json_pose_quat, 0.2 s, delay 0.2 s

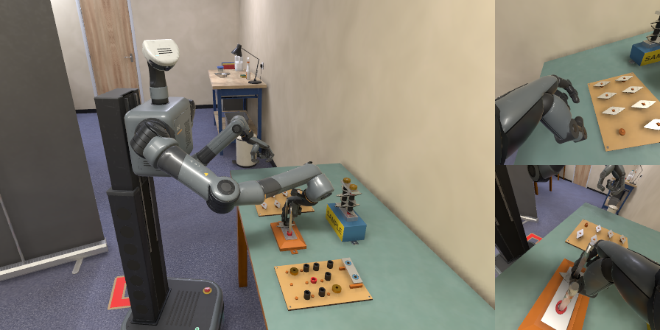R 538 -92 58, -32 -16 -94, -28 96 -7, 4, tips 17 33 123, 25 62 125, 6 45 64, -14 43 57. L 423 267 143, 9 -34 -94, -90 -43 7, 16, tips 17 -24 108, 26 -68 109, 6 -44 75, -13 -40 67. Base. Camera 477 -1142 754, -8 91 -40, 100 9 0
{"right": {"position": [0.538, -0.092, 0.058], "rotation": [0.170, 0.136, -0.974, 0.059], "gripper": 0.004, "thumb": [0.017, 0.033, 0.123], "index": [0.025, 0.062, 0.125], "middle": [0.006, 0.045, 0.064], "ring": [-0.014, 0.043, 0.057]}, "left": {"position": [0.423, 0.267, 0.143], "rotation": [0.122, 0.836, -0.519, 0.128], "gripper": 0.016, "thumb": [0.017, -0.024, 0.108], "index": [0.026, -0.068, 0.109], "middle": [0.006, -0.044, 0.075], "ring": [-0.013, -0.040, 0.067]}, "base": [0.000, 0.000, 0.000]}

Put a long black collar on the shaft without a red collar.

{"right": {"position": [0.537, -0.093, 0.056], "rotation": [0.169, 0.136, -0.974, 0.059], "gripper": 0.000, "thumb": [0.018, 0.038, 0.122], "index": [0.024, 0.056, 0.123], "ring": [-0.013, 0.042, 0.056]}, "left": {"gripper": 0.015, "index": [0.026, -0.069, 0.109]}}
